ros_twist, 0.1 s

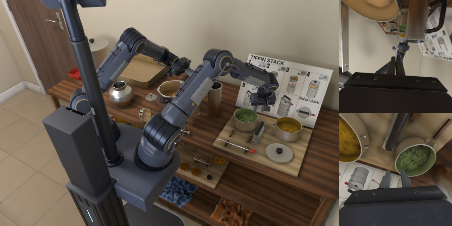R 610 -417 104, 29 17 -94, -51 86 0, 28. L 536 -103 261, -8 -95 -32, 100 -8 0, 3. Base. Camera -536 -653 1012, 64 44 -63, 52 -85 -7

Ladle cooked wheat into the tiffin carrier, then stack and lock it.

right_twist: {linear: {x: -0.009, y: -0.003, z: -0.082}, angular: {x: -0.04, y: 0.00, z: 0.00}}
right_gripper: {position: 0.028}
left_twist: {linear: {x: 0.001, y: -0.002, z: -0.087}, angular: {x: 0.00, y: 0.00, z: 0.00}}
left_gripper: {position: 0.001}
cmd_vel: {linear: {x: 0.000, y: 0.000}, angular: {z: 0.00}}
